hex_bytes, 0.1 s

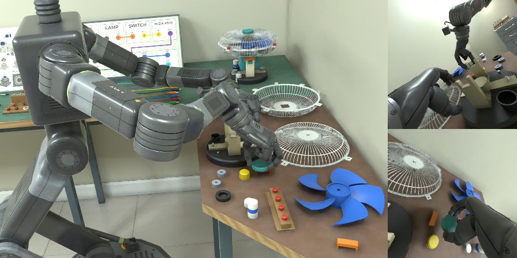R 143 628 956, 0 100 0, 97 0 -24, 42, tips 15 14 124, 24 71 125, 6 71 125, -10 43 56, -22 41 51. L 132 618 1157, 27 79 -56, -34 62 71, 58, tips 15 -10 125, 24 -84 126, 6 -83 126, -10 -40 66, -21 -39 60. Camera 688, -3 47 88, 100 7 0

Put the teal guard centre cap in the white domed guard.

8E58997C47FB8077BBB95800800800800800800800800800800800800800800800800800800800800800639800800800800800800800800800800800800800800800
